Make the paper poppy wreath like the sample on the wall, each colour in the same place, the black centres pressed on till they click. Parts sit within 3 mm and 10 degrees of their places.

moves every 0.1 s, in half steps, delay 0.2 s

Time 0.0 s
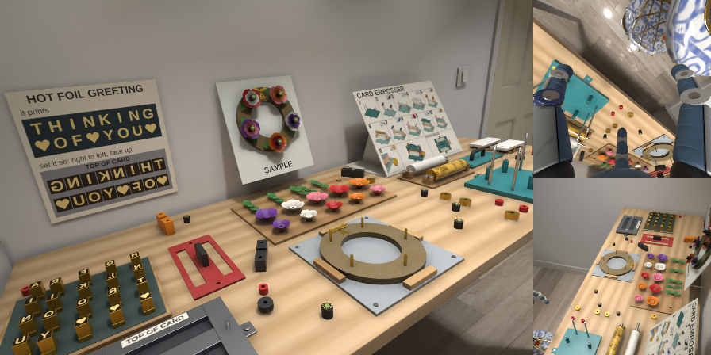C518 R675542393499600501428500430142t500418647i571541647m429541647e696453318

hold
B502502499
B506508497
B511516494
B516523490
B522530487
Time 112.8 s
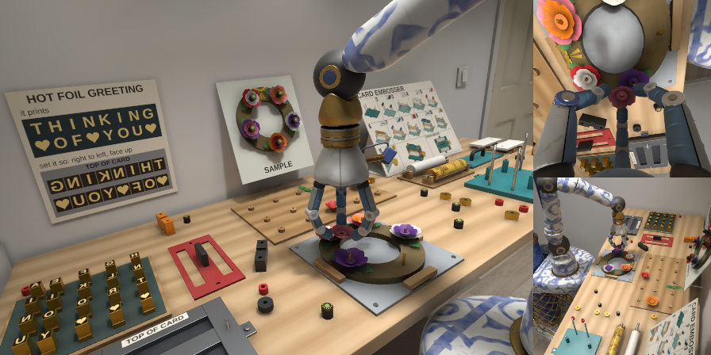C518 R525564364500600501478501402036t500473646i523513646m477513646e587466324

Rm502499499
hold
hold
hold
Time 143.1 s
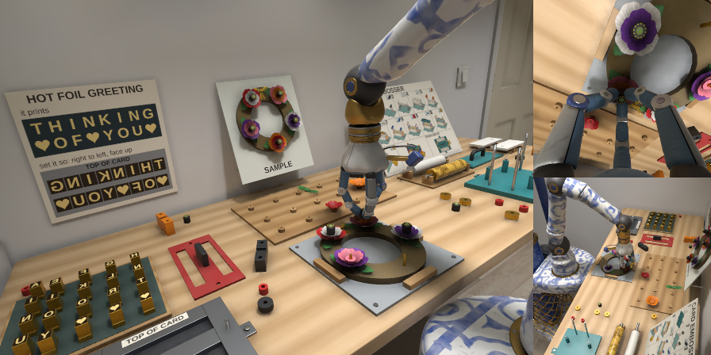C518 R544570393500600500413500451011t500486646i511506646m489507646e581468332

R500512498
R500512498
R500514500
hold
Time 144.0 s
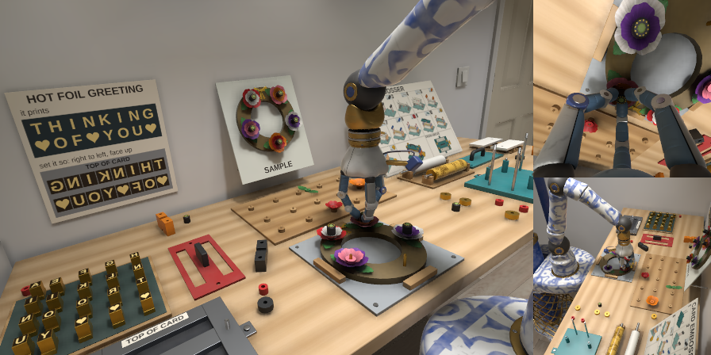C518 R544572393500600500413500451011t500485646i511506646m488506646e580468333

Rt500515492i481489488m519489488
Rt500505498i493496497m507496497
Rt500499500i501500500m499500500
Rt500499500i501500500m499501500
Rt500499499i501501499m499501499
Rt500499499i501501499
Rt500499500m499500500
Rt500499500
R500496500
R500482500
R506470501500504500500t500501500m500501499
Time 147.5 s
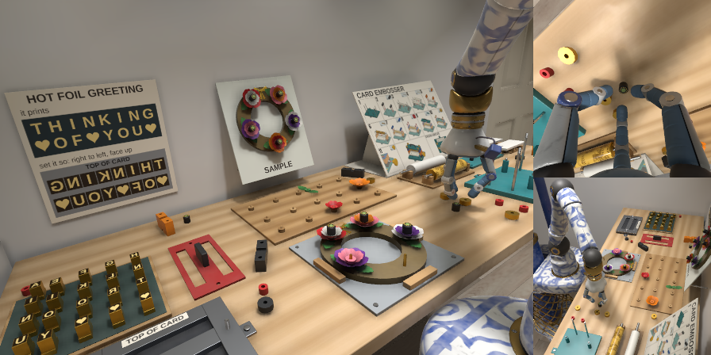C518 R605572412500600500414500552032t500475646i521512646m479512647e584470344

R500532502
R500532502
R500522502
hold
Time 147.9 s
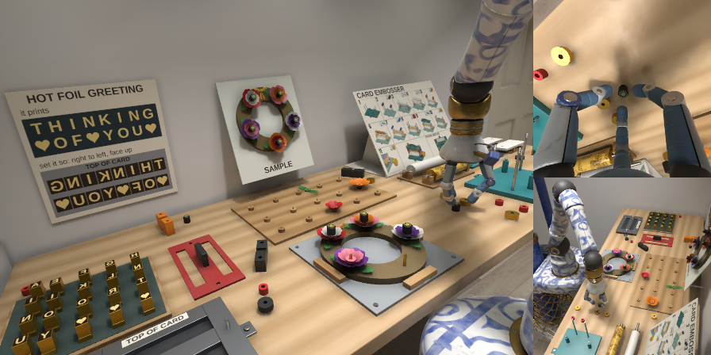C518 R605577412500600500414500551034t500475646i522513646m479512647e582472348

hold
hold
R500502500
R498502502
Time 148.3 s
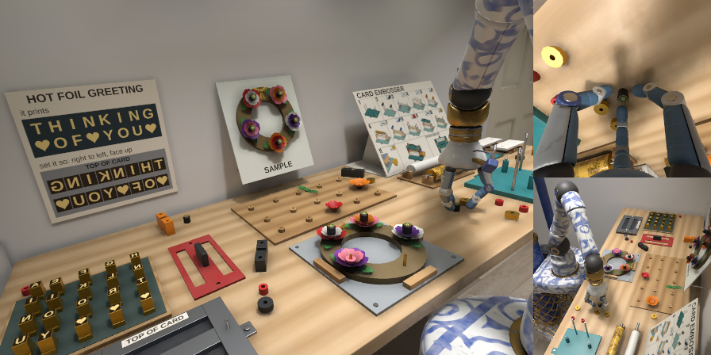C518 R604579413500600500414500551034t500475646i522513646m479512647e582472348

hold
R500500500
hold
hold
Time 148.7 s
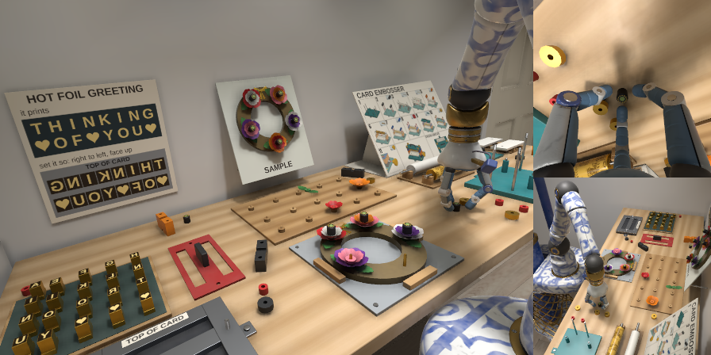C518 R604580413500600500414500551034t500475646i522513646m479512647e582472349

Rt500502500i498499500m503499500
Rt500504500i496498500m504497500
Rm504497500
Rt500504500i496498500m504497500
Rt500504500i496498500m505498500
Rt500504500i496498500m505498500
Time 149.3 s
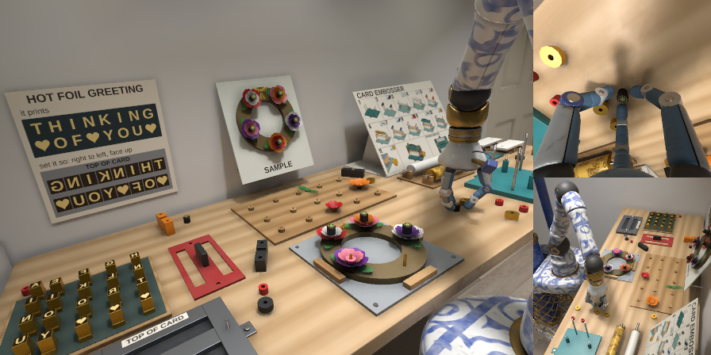C518 R604580413500600500414500551025t500479646i518511646m483510647e582472349

Rt500504500i496497500m505497500
Rt500504500i496497500m505497500
Rt500504501i496497500m505497500
Rt500502499i496498498m505497497
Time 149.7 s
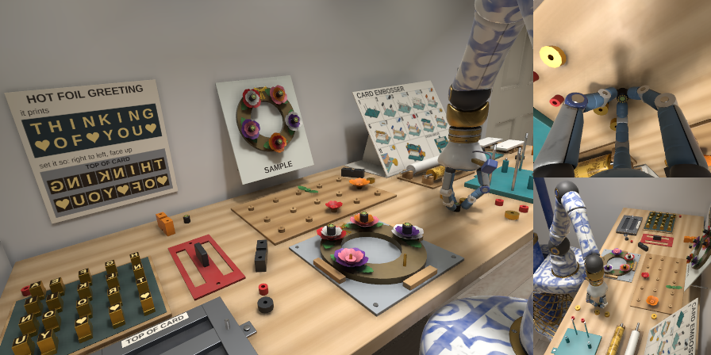C518 R604580413500600500414500551015t500484647i514508647m488507648e582472349

Rt500508495i488494493m512493492
Rt500514492i481490488m519489487
R500498500t500515491i480489487m519489486
R498482500t500515492i481489488m519489487
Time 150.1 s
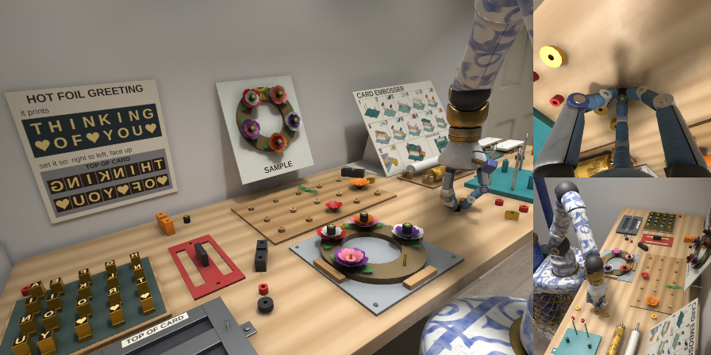C518 R604580413500600500414500551012t500485646i513507646m489506646e582472349

R495462497
R477442485t500514493
R455434472
R433448459
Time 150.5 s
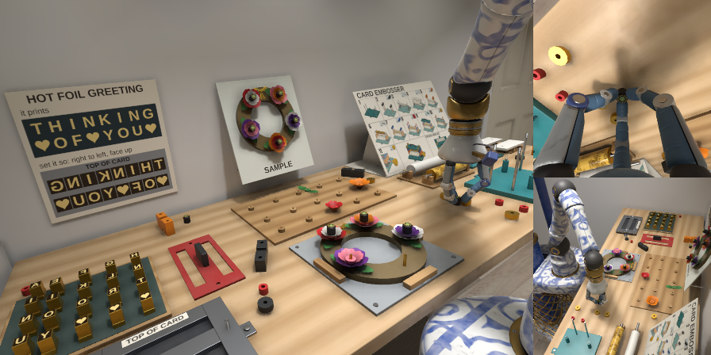C518 R602572411500600500414500551011t500485646i513507646m490506646e584470342

R419468450500500500500
R410482444
R408490442
R408496443
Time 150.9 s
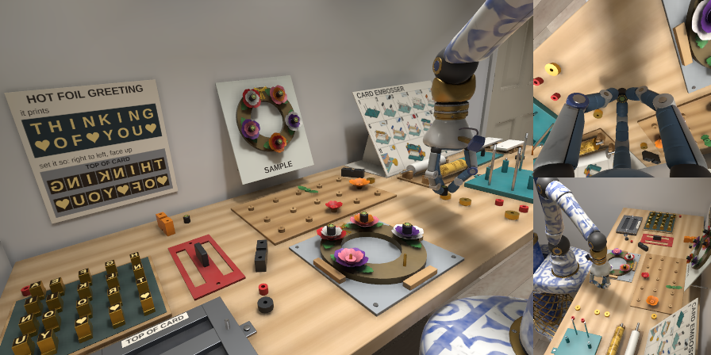C518 R586564401501600501414500551011t500485646i513507646m490506646e594467327

R406496443
R406494441
R408494442
R408496442m518489488
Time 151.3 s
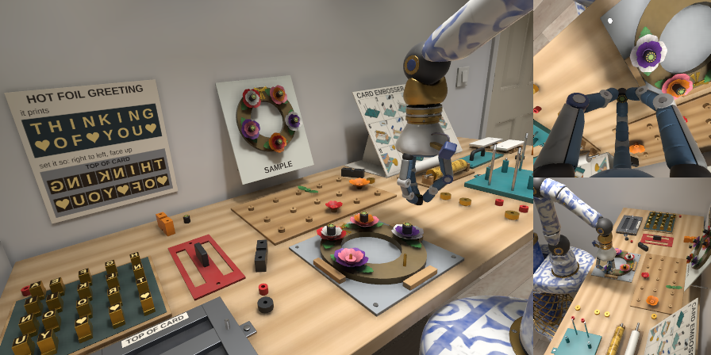C518 R566563388501600501414500551011t500485646i513507646m490506646e598466321

R406496441
R406496443500500502500
R408498443
R413504447
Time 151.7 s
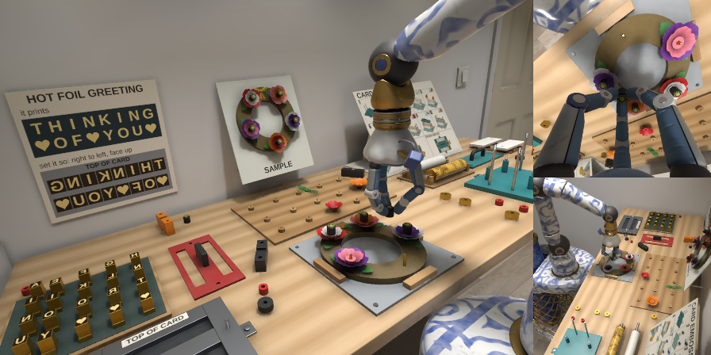C518 R544561374501600501414500551011t500485646i513507646m490506646e597466321

R422508453
R446516468
R467518481
R486512491
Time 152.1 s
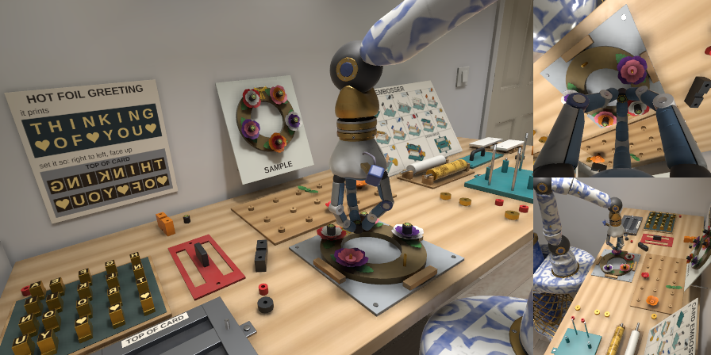C518 R530563365501600501414500551011t500485646i513507646m490506646e591466323

hold
hold
hold
hold
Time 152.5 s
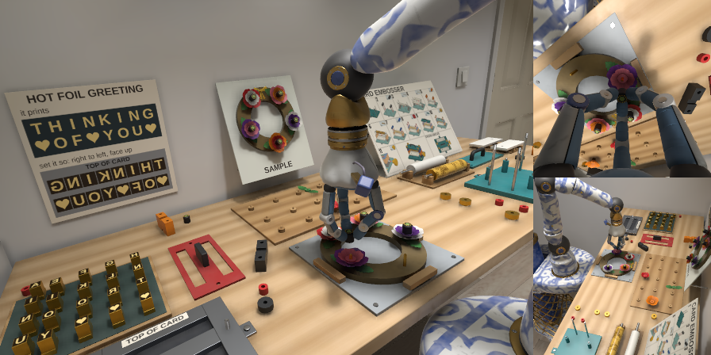C518 R529565364500600500414500551011t500485646i513507646m490506646e589466323

Ri482488488m517489489
hold
hold
R500508492t500518490i477486484m522487485
R500514482t500519489i476485483m523486483
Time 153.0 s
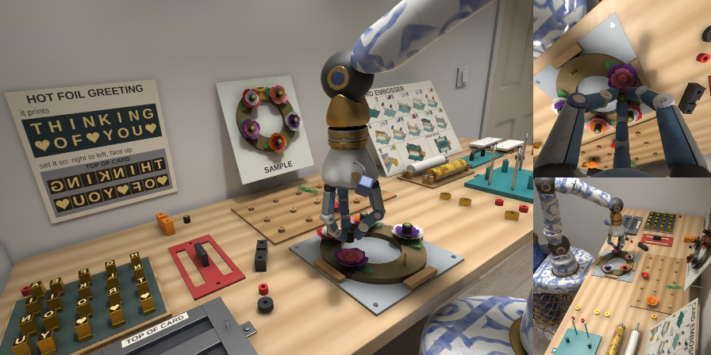C518 R529565364500600500414500551011t500485646i513507646m490506646e589466323

R500514480
R499512484
R500512492
R500510500
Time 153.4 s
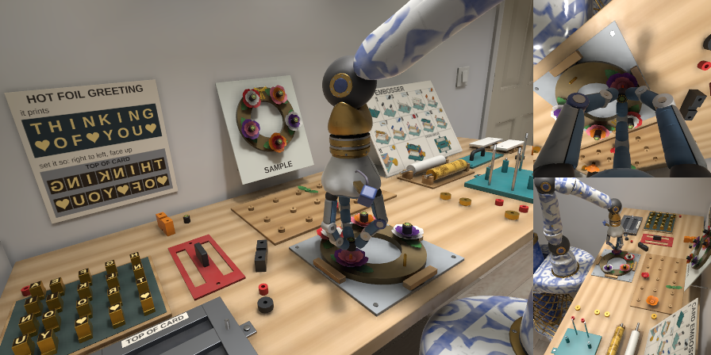C518 R529568361500600500414500551011t500485646i512507646m490506646e590466323

R501508506
R501508506
R502510502
R500512500
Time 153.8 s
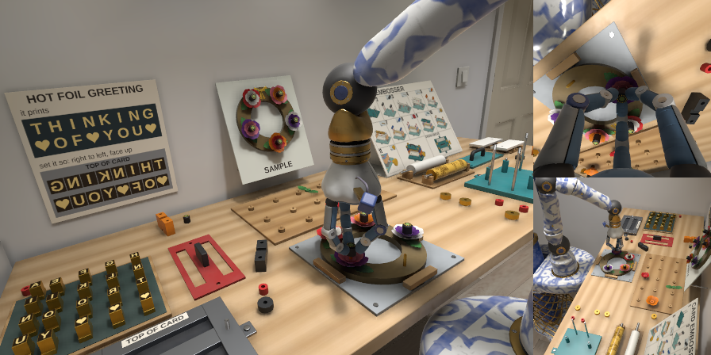C518 R529570361500600500414500551011t500485646i512507646m490506646e588466323

R500514500
R500514500
R500512500
R500514500
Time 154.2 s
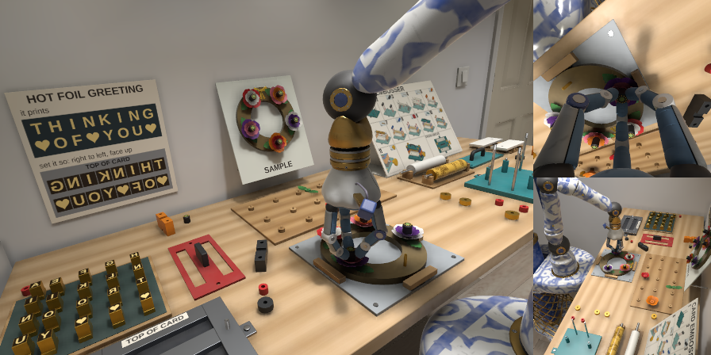C518 R529572361500600500414500551011t500486645i512507646m490506646e587467324

hold
Ri476487483m524486482
R500506500
R500500498
R500500498
R500500500
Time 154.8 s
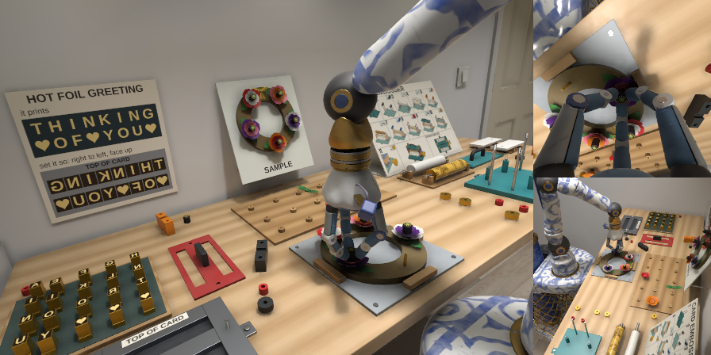C518 R529572361500600500414500551011t500485645i512507645m490506645e587467324

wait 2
Rt500510495i487493493m513493492
Rt500499500i499500500m501500500
Ri501500500m499500500
Rt500499500i501501500m499500500
Rt500499499m499500499
Rt500499500
R500490500
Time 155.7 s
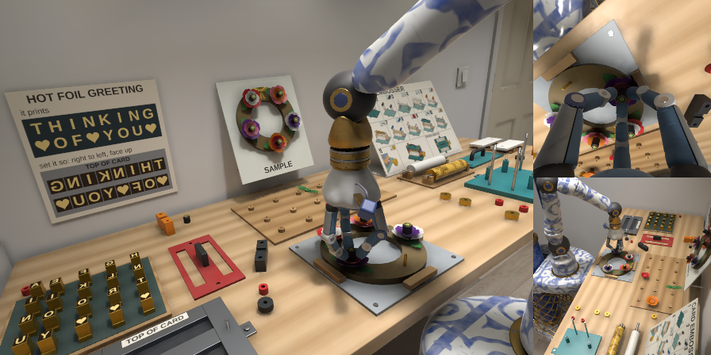C518 R529572361500600500414500551015t500483646i514508646m488507646e587467324

R500472500500498500500i500500499
R501462515502484500500
R505468536505462503500t500501500i501500500m497502501
R507482553509444506500t500500501i502501501
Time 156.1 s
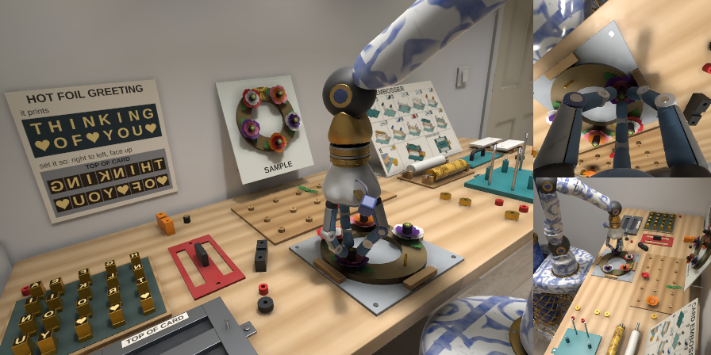C518 R529568361500600500413500549016t500482646i514508645m487507645e589466323

R508494559513436507500t500499501m497502501
R508504559516434503500
R508508559518432502500m499501500
R509506561518432502500t500499500
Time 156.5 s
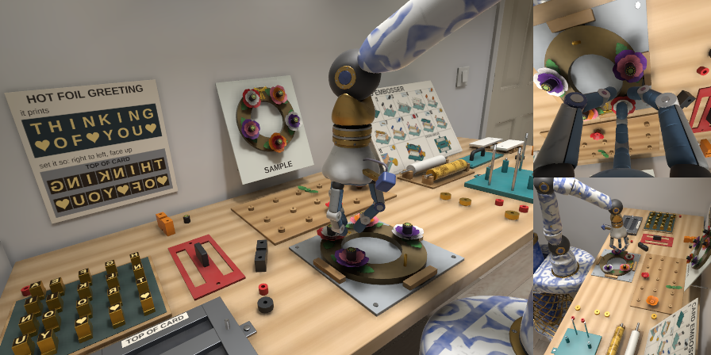C518 R530565374494599508400493504020t500482646i515509646m484508646e590466323

R509504561518434500500
R508506559521434498500
R508506559521434498500
R509506561521434496500
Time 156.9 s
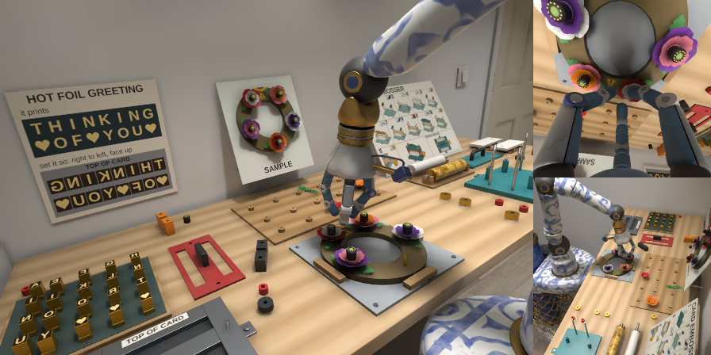C518 R531566386488598516408495460021t500481646i516509646m484509646e589467325

R507506561524434495500
R510506559526436493500
R510506559526436491500
R507506561526438491500
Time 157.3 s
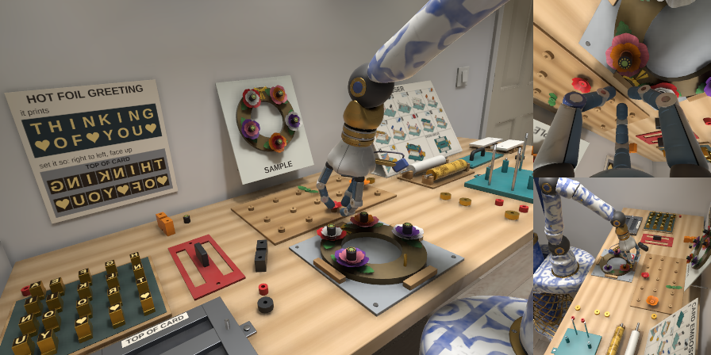C518 R533567401480595525443510419021t500481646i516509646m484509646e586467328

R507506561527438489500
R508504551525448489500
R505502532518466494500
R504502519511478496500
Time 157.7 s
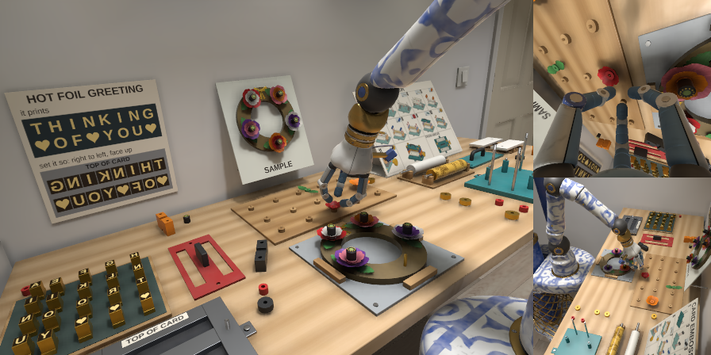C518 R534569414474591533483529406021t500481646i516509646m484509646e582468333

R503502515509484496500
R501502516509484496500
R501502515509484496500
R503502515507484497500
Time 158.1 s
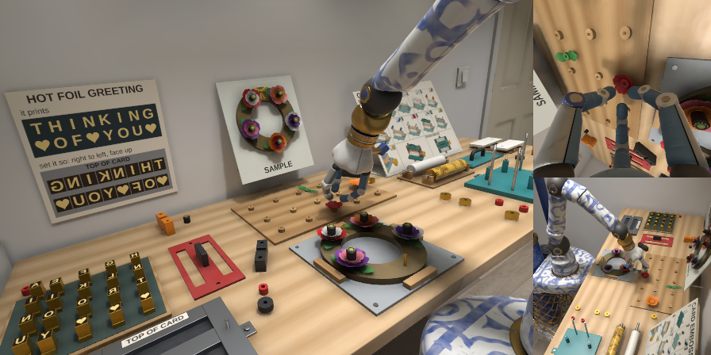C518 R535569418473589536496536407021t500481646i516509646m484509646e582468335

R503502515507484497500
R504502519509482496500
R502500521511480494500
R501500523513478495500
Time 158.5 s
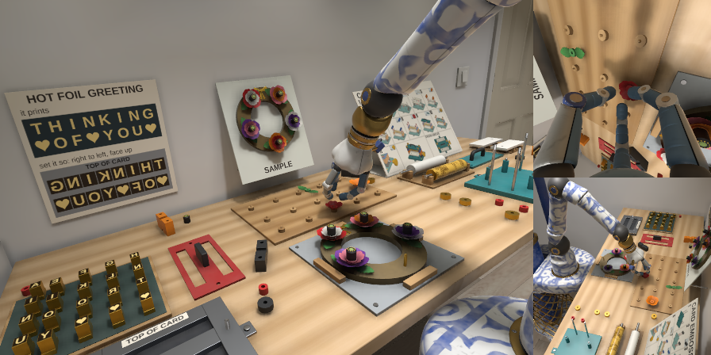C518 R535570422471588537511542410021t500481646i516509646m484509646e585469339

R501502523511478494500
R503502523511478496500
R497502542516472493500
R489502571525460489500
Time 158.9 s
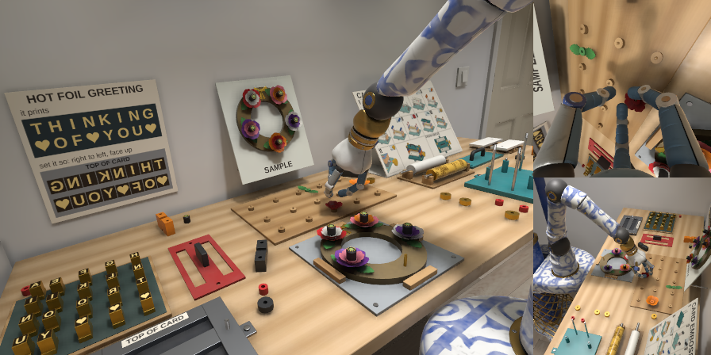C518 R536570426469586540525548416021t500481646i516509646m484509646e592470345

R478506585523462489500e535538585
R469504586516476491500e525544585
R469500569509488496500e512540570
R475500548504494499500e506530548
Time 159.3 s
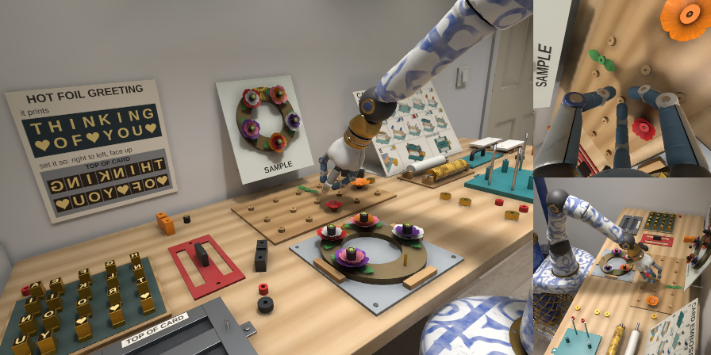C518 R533571441465583544548556433021t500481646i516509646m484509646e598478362

R486500526e502518527
R494500511
hold
hold
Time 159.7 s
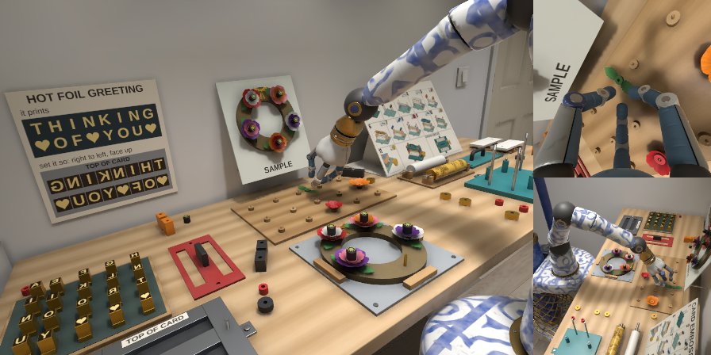C518 R528570450464582545552557436021t500481646i516509646m484509646e599482369

Rt500502500i498499500m501499500
Rt500505499m503499500
Rt500510495
Rt500510495
Rt500510494
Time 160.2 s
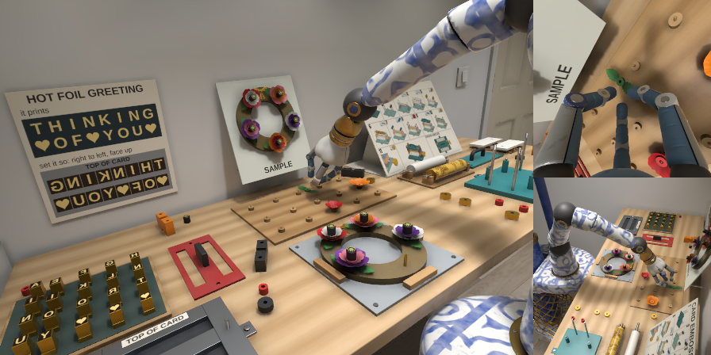C518 R528571450464582545551558436017t500484646i514508646m485508646e599482369

Rt500509494
Rt500509494
Rt500509493
Rt500508493i500500501
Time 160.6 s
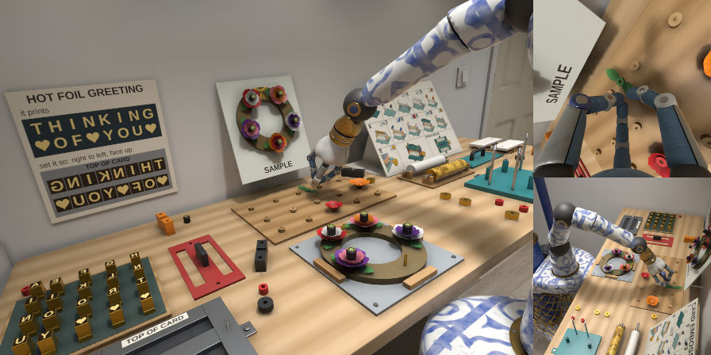C518 R528571450464582545551558436007t500497638i514508646m487508646e599482369

Rt500508493
Rt500507493
Rt500506494
Rt500506494
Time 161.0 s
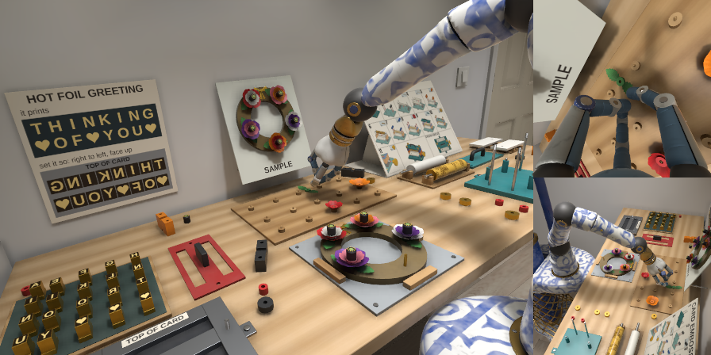C518 R528571450464582545551558436010t500508629i514508647m487508646e599482369

R498500502t500506492
R492506510t500506495
R483510523t500506494e498522528
R474516535t500506494e493532541
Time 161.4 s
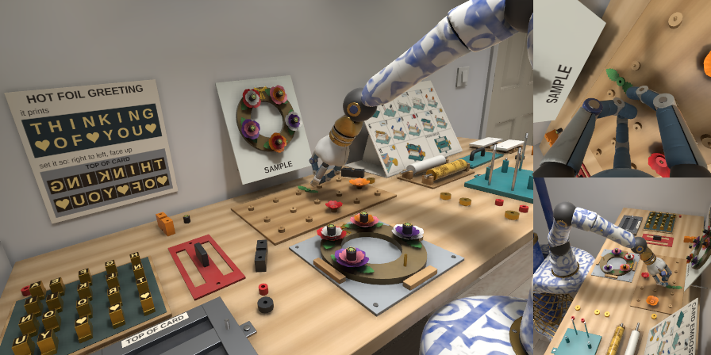C518 R527571451464582545551558436016t500517620i514508647m487508646e599483370

R470518543t500505494
R472516537t500505494
R480512526500502500500t500504495
R491512512t500503496
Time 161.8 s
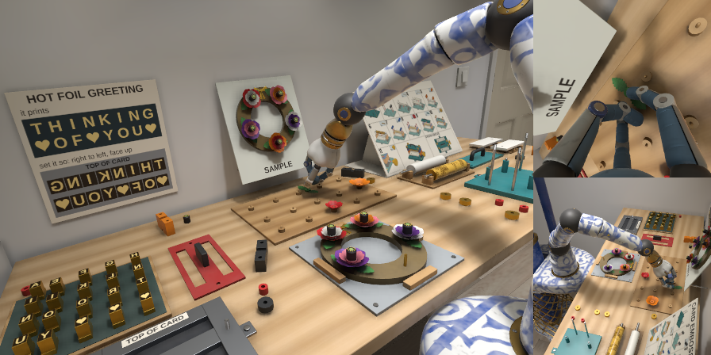C518 R522574458464582545552557436020t500523614i514508647m487508646e596490378

R498514502t500502497
R503510495498500498500t500501498
R509506488493500494500t500501498
R517502479488500491500
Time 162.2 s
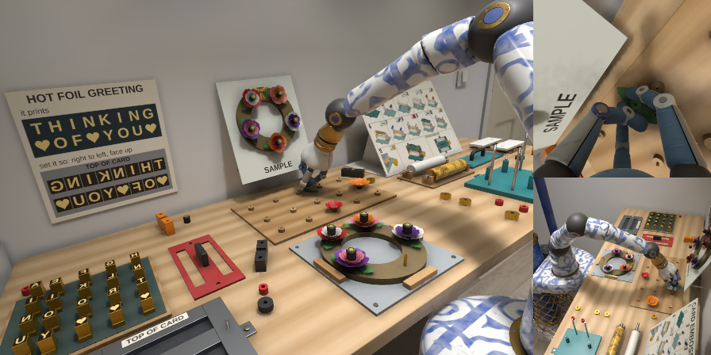C518 R520577460465583544551556435023t500527609i514508647m487508646e594492380

R522498472484500488500t500500498
R527498467481500484500t500500498i499500500
R530498465479500483500t500501498
R526498467479500483500t500501497
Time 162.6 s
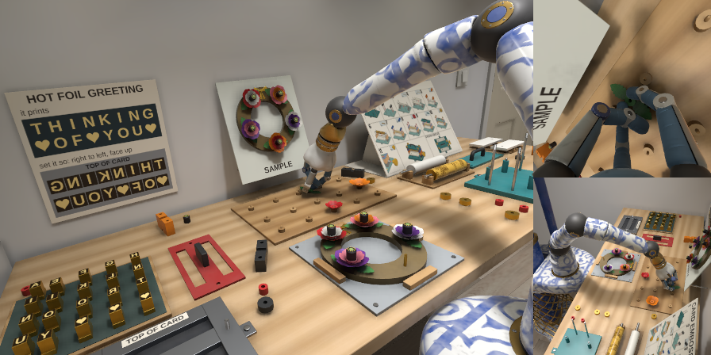C518 R524578455471588537555547431023t500527607i514508647m487508646e596491380

R523500470481500486500
R517500477486500489500t500501498
R514498484490500492500t500500499
R506494491
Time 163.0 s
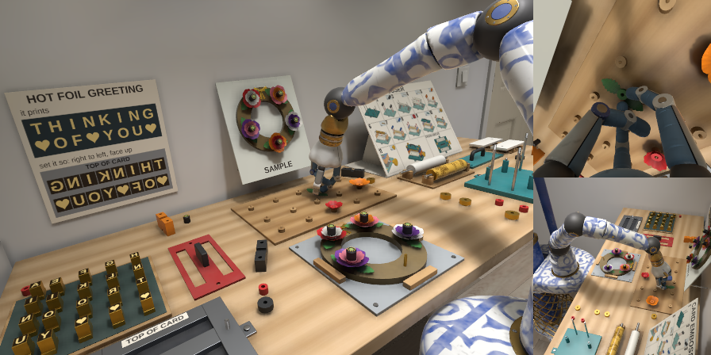C518 R530578448481595524559530425023t500528603i513508647m487508646e596491379

R501490496
R500478500498504500500
R500470500496512501500t500500499
R500474500491532502500t500500498
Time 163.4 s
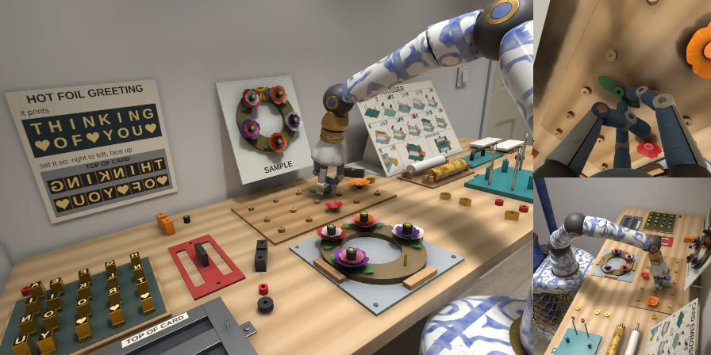C518 R531576447484597520560526424023t500528603i513508647m487508646e596490379

R500486498487550503500t500500499
R500492500485562503500
R500496500483566503500t500500501
R500498498483566503500t500500501
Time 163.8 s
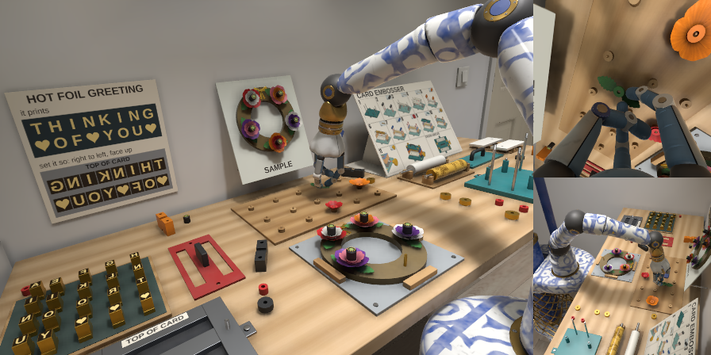C518 R531572446487598517536521409023t500528601i513508647m487508646e592489378

R500500498485566501500
R500500498486566499500t500500499
R500498500488566499500
R500498500488566497500
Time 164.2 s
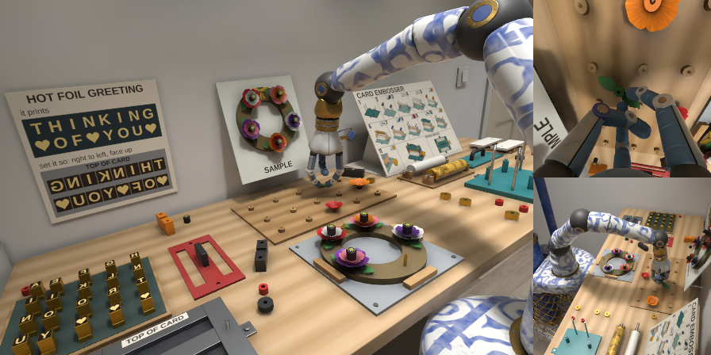C518 R531571446493599509481508402023t500528602i513508647m487508646e586491379

R500498498488566497500
R498500498491562496500t500500501
R500500498493554496500
R500500500495540497500t500500501
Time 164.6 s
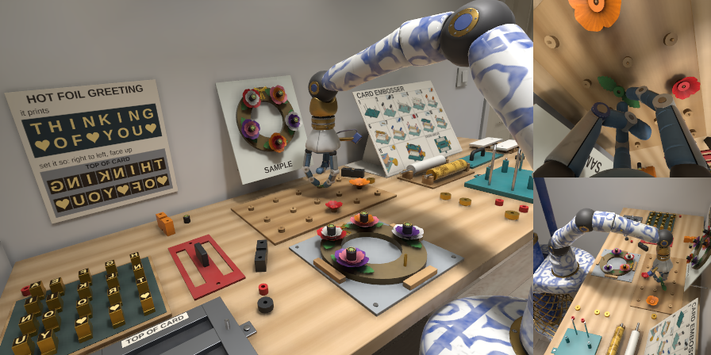C518 R532571445497600504442501419023t500528601i513508647m487508646e581492380

R500500500495528497500
R500498500498514498500t500500499
hold
R502500498500500500500
